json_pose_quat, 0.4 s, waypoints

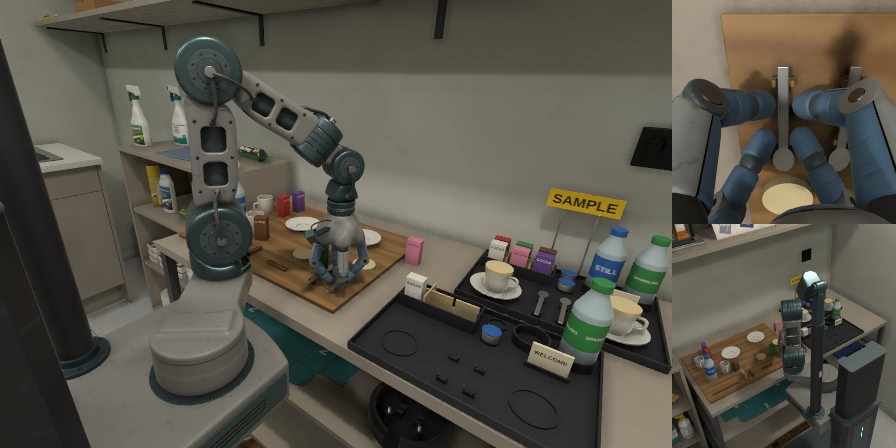R 401 -14 901, 0 0 -100, 71 70 0, 24, tips 0 -23 157, 23 0 157, 0 21 158, -23 0 157. Base. Camera -156 -414 1319, 74 55 -39, 60 -80 3
{"arm": {"position": [0.401, -0.014, 0.901], "rotation": [0.000, 0.384, 0.923, 0.001], "gripper": 0.024, "thumb": [0.000, -0.023, 0.157], "index": [0.023, 0.000, 0.157], "middle": [0.000, 0.021, 0.158], "ring": [-0.023, 0.000, 0.157]}, "base": [0.000, 0.000, 0.000]}

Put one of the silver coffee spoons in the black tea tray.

{"arm": {"position": [0.401, -0.014, 0.899], "rotation": [0.001, 0.384, 0.923, 0.001], "gripper": 0.011, "thumb": [0.000, -0.016, 0.157], "index": [0.016, 0.000, 0.157], "middle": [0.000, 0.013, 0.158], "ring": [-0.016, 0.000, 0.157]}}
